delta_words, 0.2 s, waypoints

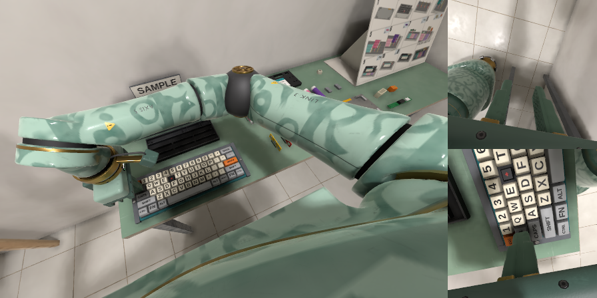R -217 391 114, 0 100 0, 40 0 -92, 0. L -504 320 -44, 0 100 0, -41 0 91, 30. Base. Head -24 60. Camera 441, 0 87 50, 100 0 0

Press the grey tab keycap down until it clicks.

R down 5 tipaway 0 L right 0 B500500500 E500500
